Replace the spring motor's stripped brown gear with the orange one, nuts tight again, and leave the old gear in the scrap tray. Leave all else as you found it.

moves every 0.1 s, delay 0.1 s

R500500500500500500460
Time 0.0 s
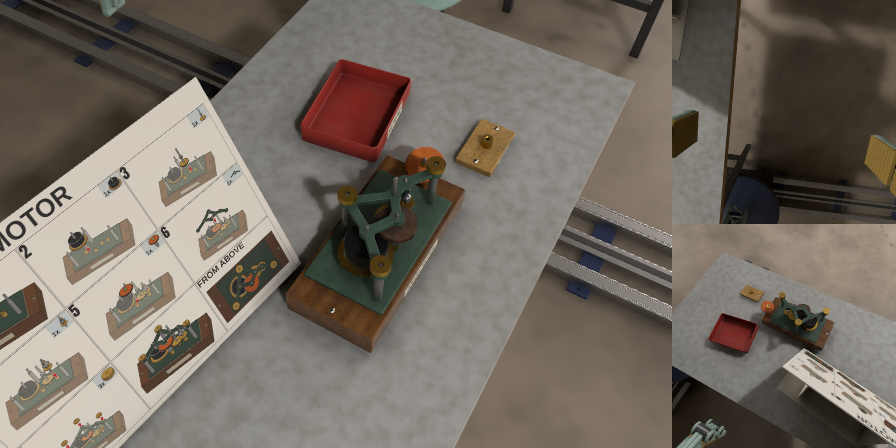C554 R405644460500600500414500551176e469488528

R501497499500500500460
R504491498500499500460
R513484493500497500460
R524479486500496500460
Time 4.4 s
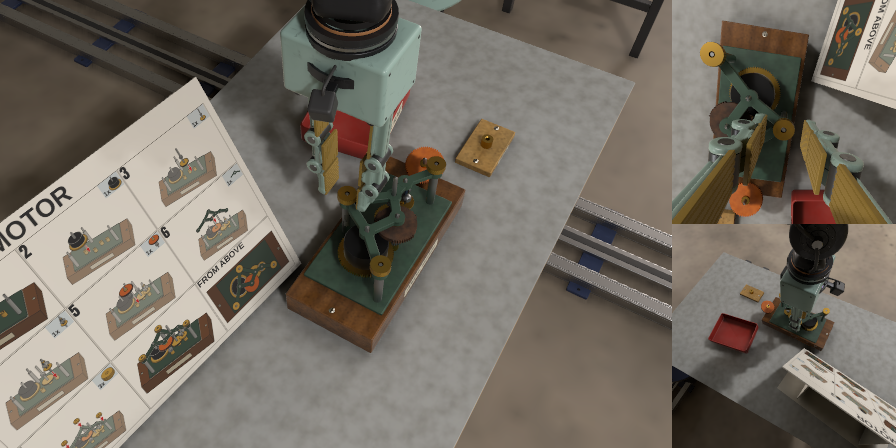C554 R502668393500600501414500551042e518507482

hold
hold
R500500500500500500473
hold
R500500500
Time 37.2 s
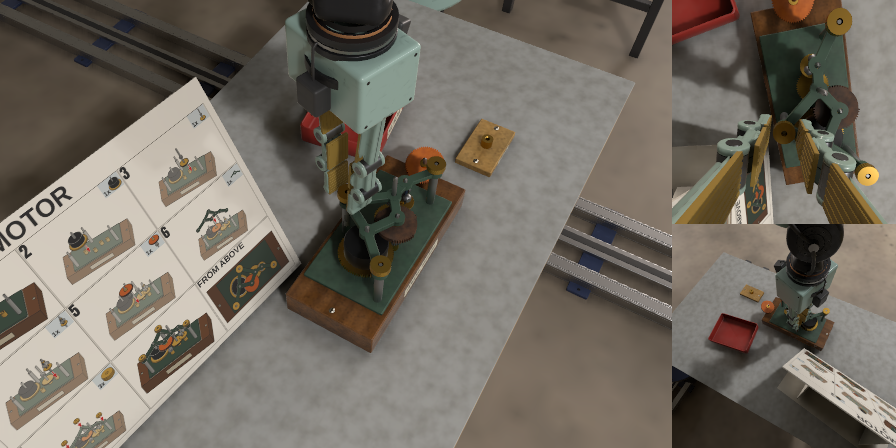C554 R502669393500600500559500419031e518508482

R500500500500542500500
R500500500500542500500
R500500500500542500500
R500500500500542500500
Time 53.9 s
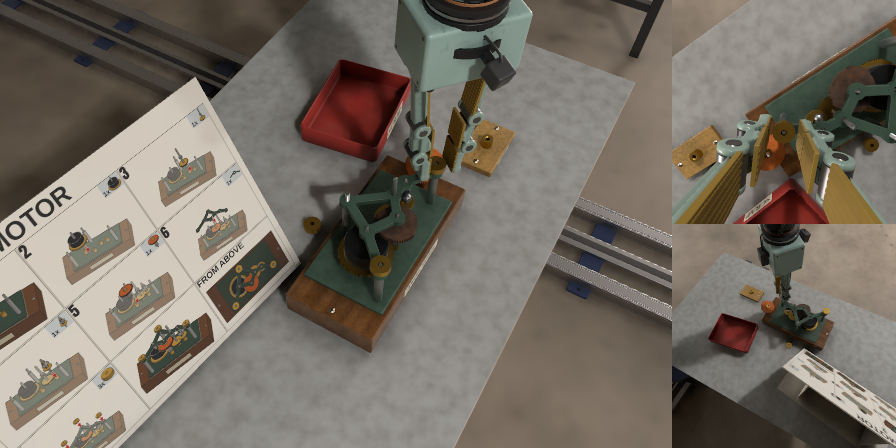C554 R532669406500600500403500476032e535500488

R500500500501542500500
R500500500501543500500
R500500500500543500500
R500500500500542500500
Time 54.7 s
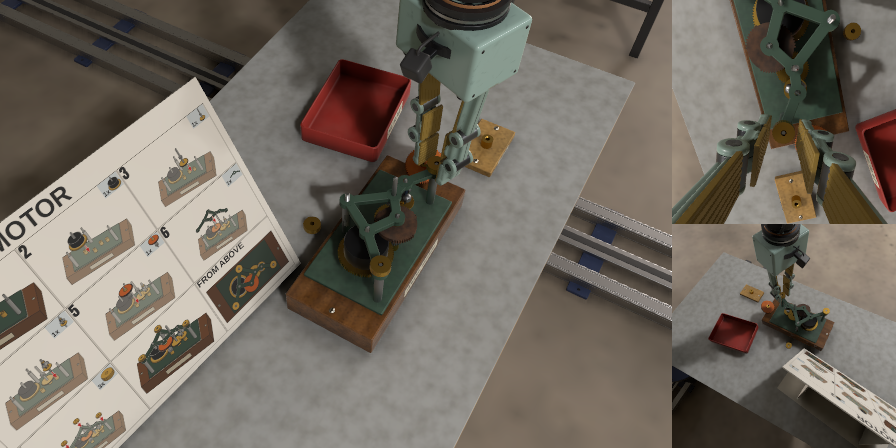C554 R532669406500600500446500584032e535500488

R500500500500542500500
R500500500500542500500
R500500500500542500500
R500500500500542500500
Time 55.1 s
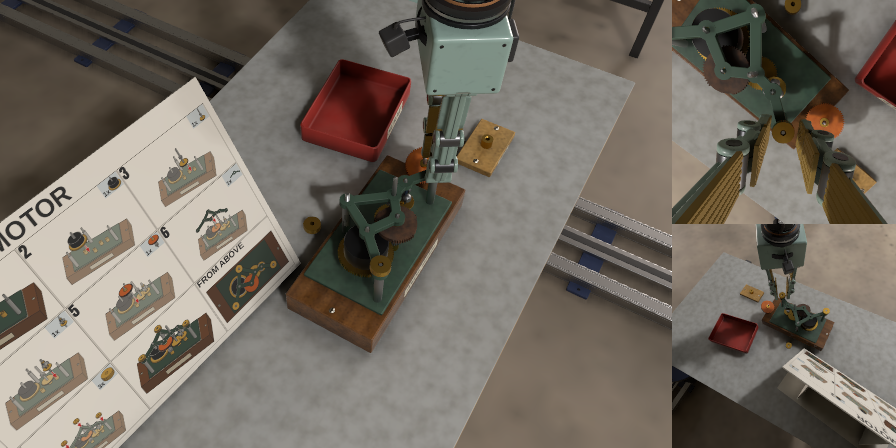C554 R532669406500600500504500600032e535500488

R500500500500542500500
R500500500500542500500
R500500500500542500500
R500500500500542500500
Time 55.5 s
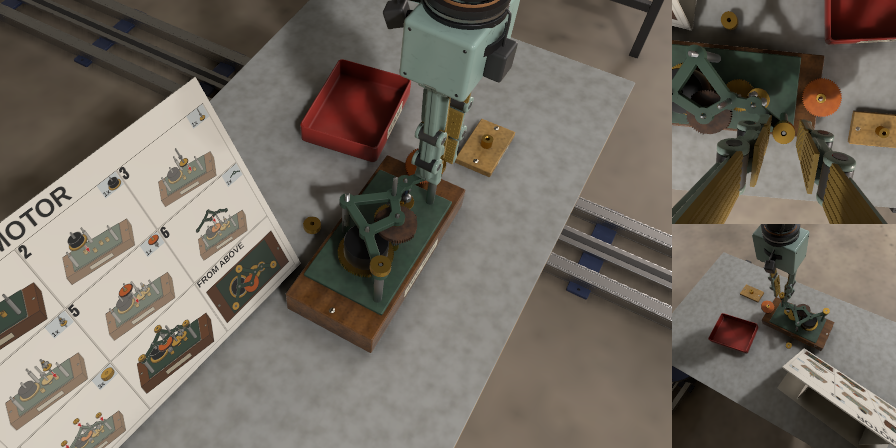C554 R532669406500600500561500579032e535500488

R500500500500542500487
R500501500500533500500
R500500500500518500500
hold
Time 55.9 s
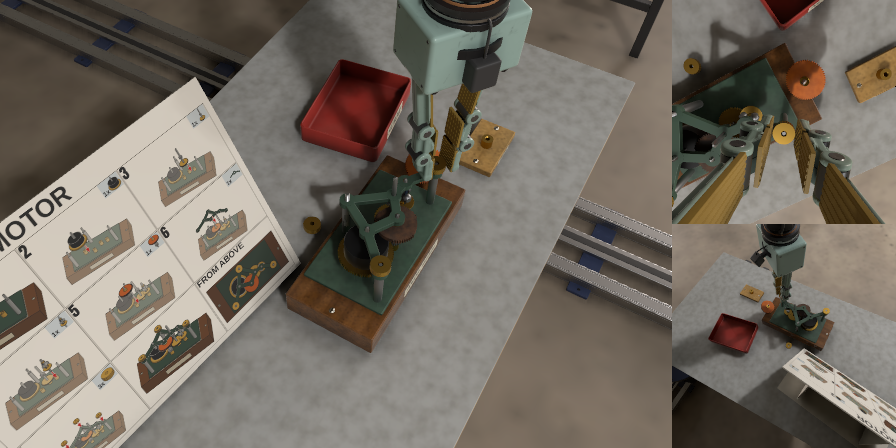C554 R532669406500600500593500537024e535500488

R500500500500501500500
hold
R500500500500500500493
R500500500500499500504
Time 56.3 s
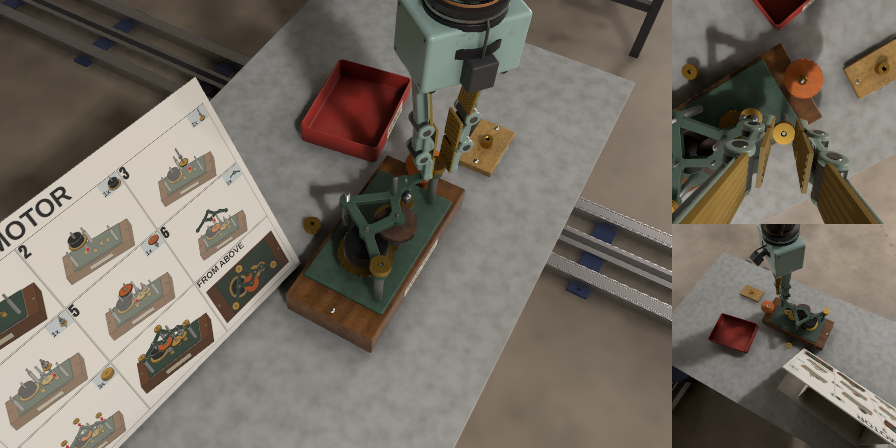C554 R532669406500600500594500535023e535500488

hold
hold
R500500500500483500500
R500499500500466500500
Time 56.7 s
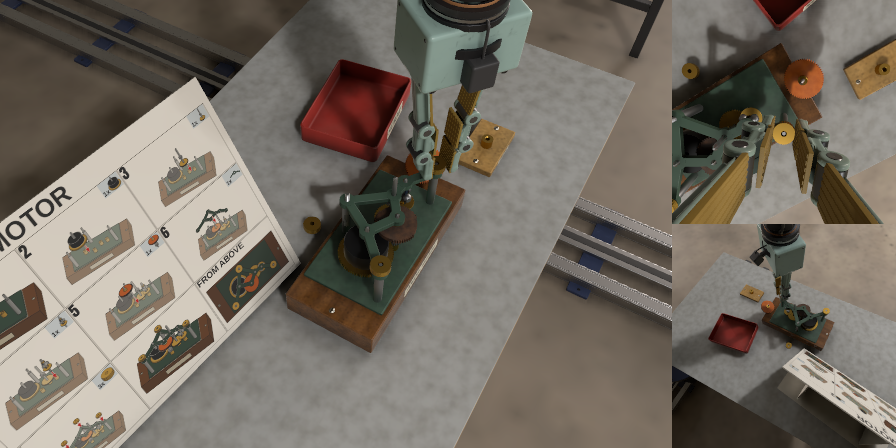C554 R532669406500600500593500538023e535500488

R500499500500458500500
R501499500500458500500
R501500500500458500500
R501500500500458500500
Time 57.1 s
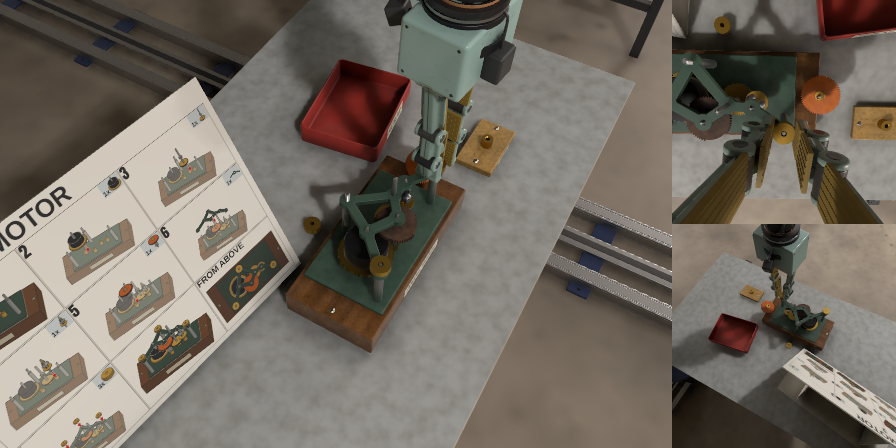C554 R532669406500600500555500584023e535500488

R501500500500458500500
R501499500500458500500
R501499500500458500500
R501499500500458500500
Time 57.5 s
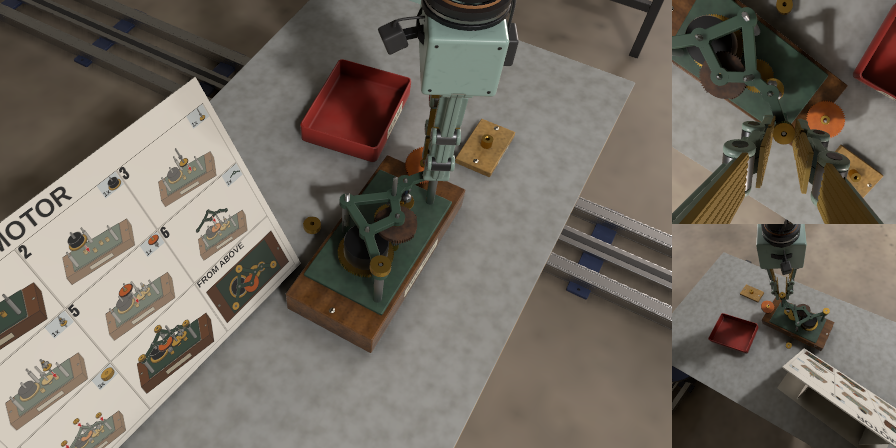C554 R532669406500600500497500600023e535500487

R501499500500457500500
R501499501500457500500
R501500501500458500500
R501500501500458500500
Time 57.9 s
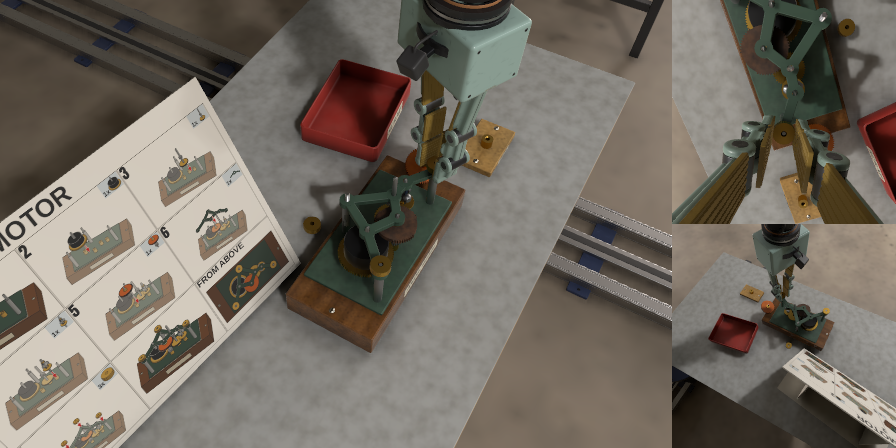C554 R532669406500600500439500579023e535500488

R501500501500458499500
R501500501500458499500
R500499501500458500500
R500499501500458500500
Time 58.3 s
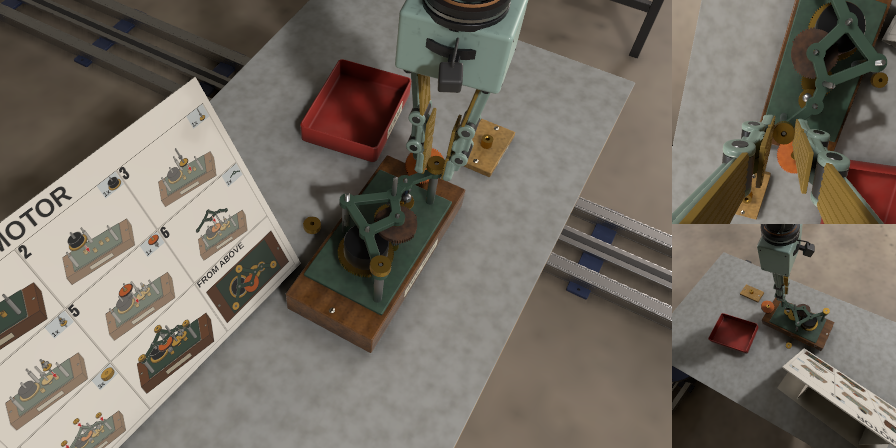C554 R532669405500600500405500530023e535500488

R500499501501458500500
R500499501501458500500
R500499501500458500500
R500500501500458500500
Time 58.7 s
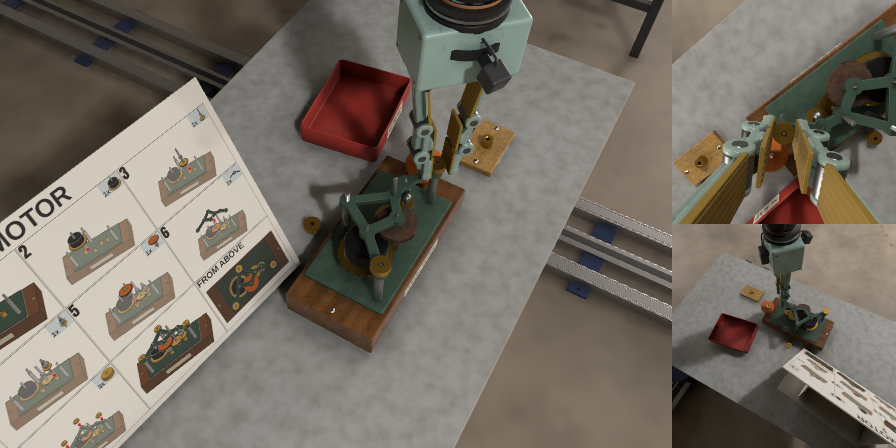C554 R532669405500600500405500469023e535500487

R500500501500458500500
R500500501500457501500
R500499501500457500500
R500499501500458500500
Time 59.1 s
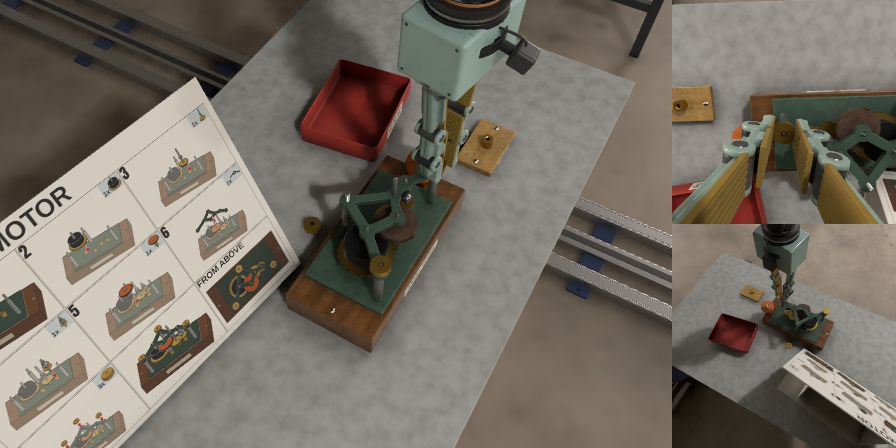C554 R532669406500600500441500419023e535500488

R499499501500458500500
R499499501500458501500
R499500500500458501500
R500500500500464500510
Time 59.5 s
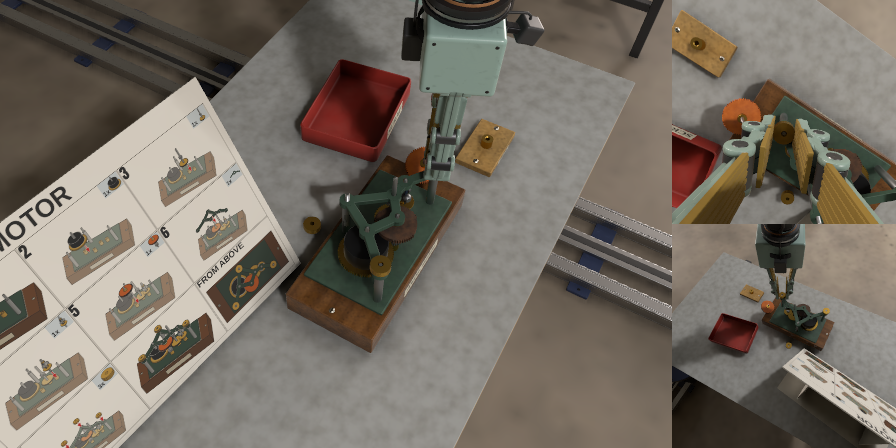C554 R532669406500600500498500400023e535500488

R500500500500480500508
hold
hold
R499500500
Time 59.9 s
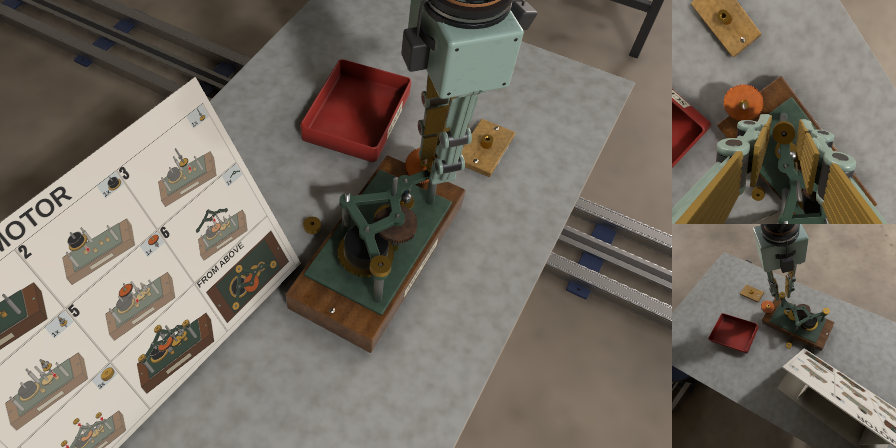C554 R532669406500600500524500403031e535500488

hold
R500500500500507500500
R500500500500522500500
R500500500500536500500
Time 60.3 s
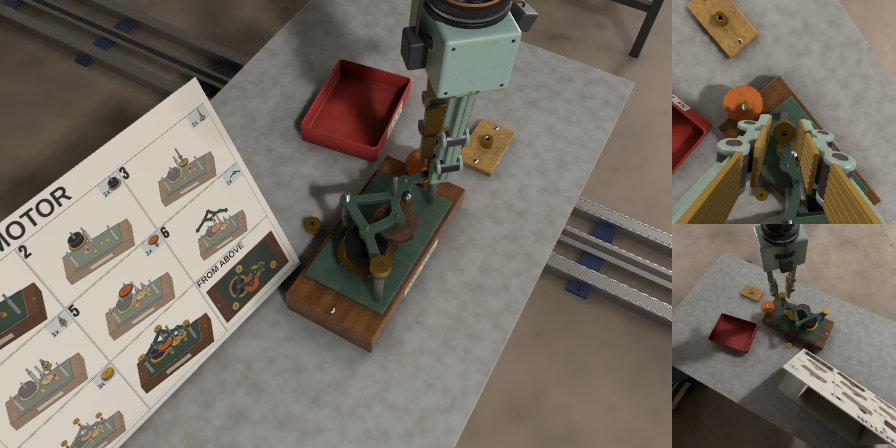C554 R532669406500600500517500401031e535500488

R500500500500542500500
R500500500500542500500
R500500500500542500500
R500500500500542500500
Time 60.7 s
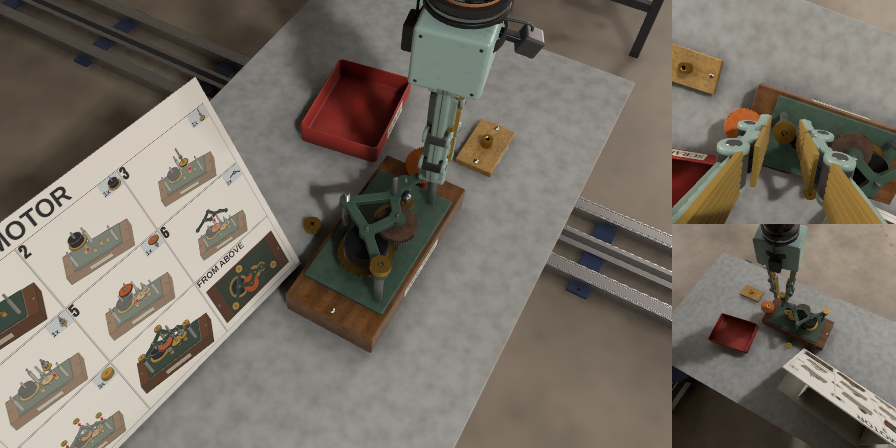C554 R532669406500600500458500409031e535500488

R500500500500542500500
R500500500500542500500
R500500500500542500500
R500500500500541500500
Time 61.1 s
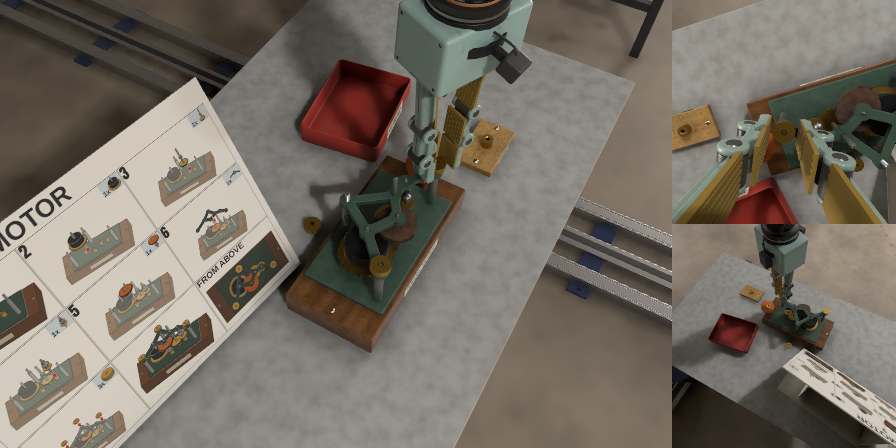C554 R532669406500600500413500450031e535500488

R500500500500541500500
R500500500500542500500
R500500500500542500500
R500500500500542500500
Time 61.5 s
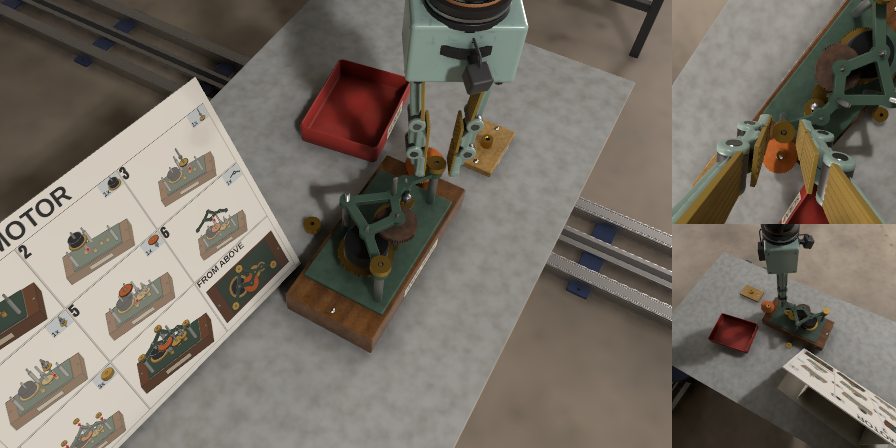C554 R532669406500600500400500509031e535500488

R500500500500542500500
R500500500500542500500
R500500500500542500500
R500500500500541500500
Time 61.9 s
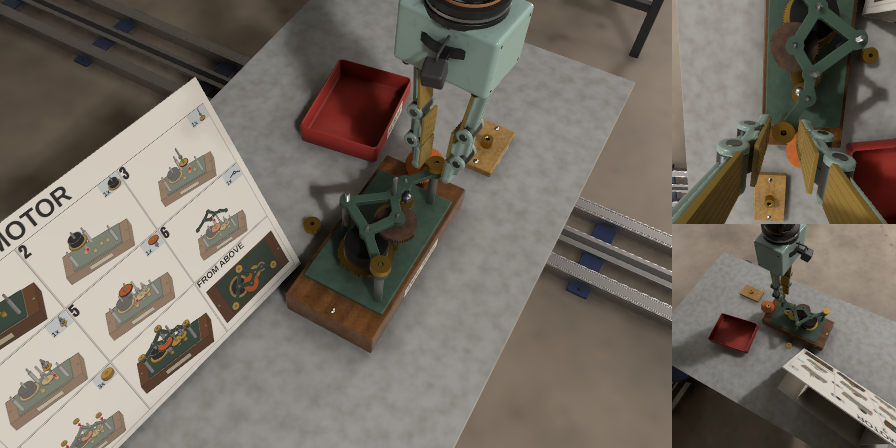C554 R532669406500600500424500565031e535500488

R500500500500541500500
R500500500500542500500
R500499500500542500500
R500500500500542500500
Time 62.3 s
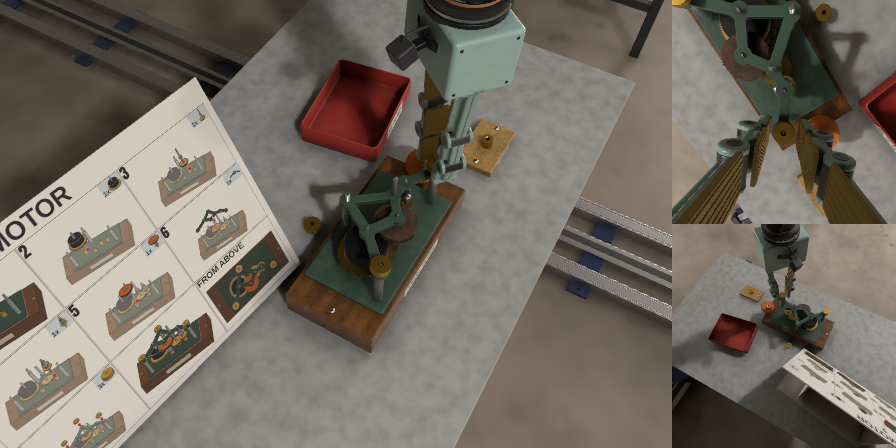C554 R532669406500600500475500597031e535500488

R500500500500541500500
R500500500500541500500
R500500500500542500500
R500500500500542500500
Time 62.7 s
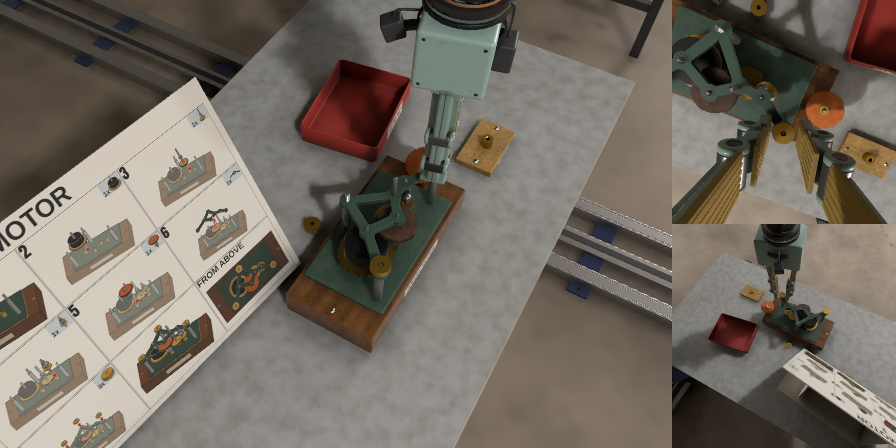C554 R532669406500600500535500594031e535500488

R500500500500542500500
R501500500500542500500
R501500500500542500488
R500500500500532500500
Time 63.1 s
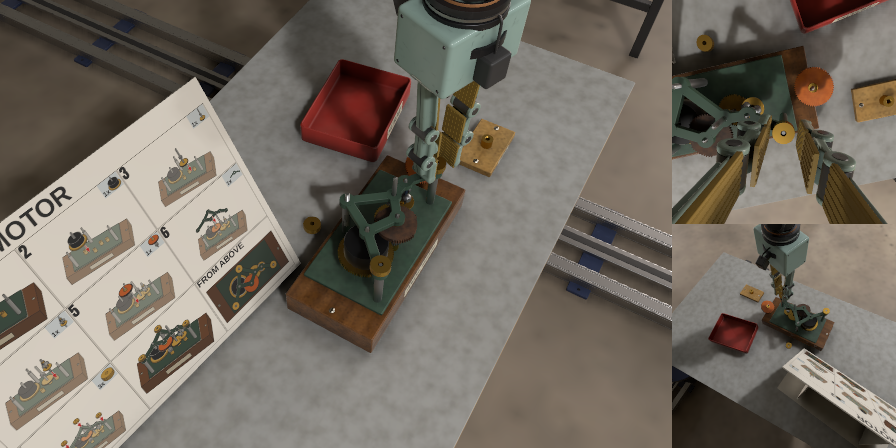C554 R532669406500600500583500556031e535500488

R500500500500517500500
R500500500500506500500
hold
R500500500500500500492
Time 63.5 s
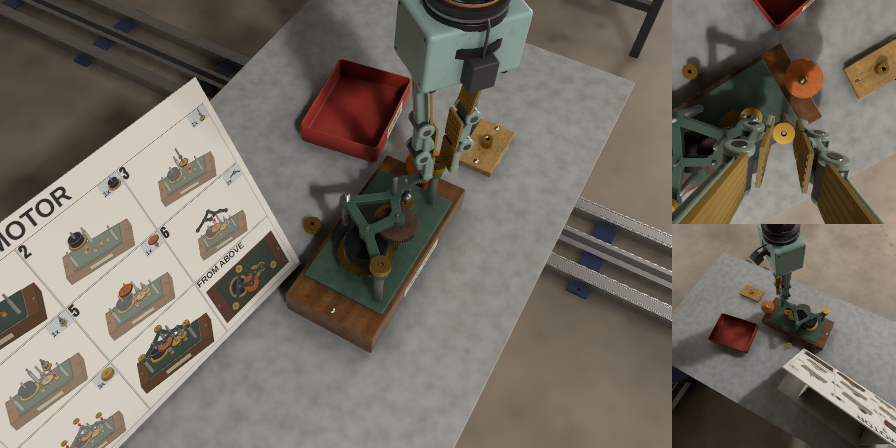C554 R532669406500600500594500535024e535500488

hold
hold
R500500500500499500504
hold
hold
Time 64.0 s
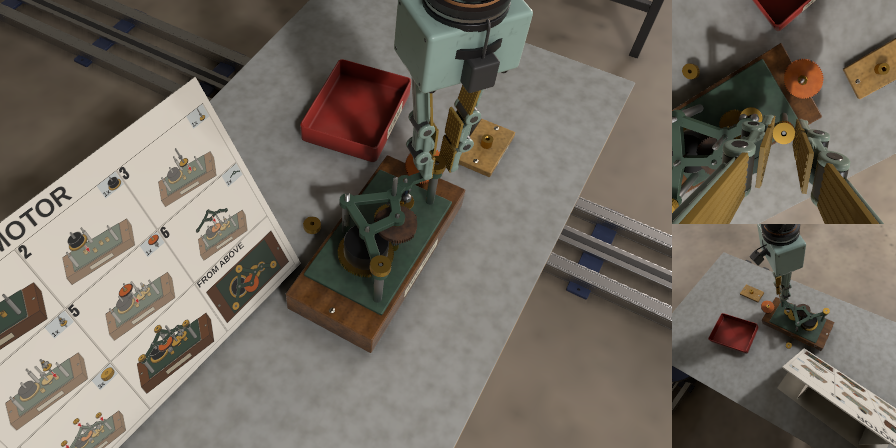C554 R532669406500600500593500536024e535500488

R500500500500483500500
R500500500500466500500
R500500500500458500500
R500500500500458500500
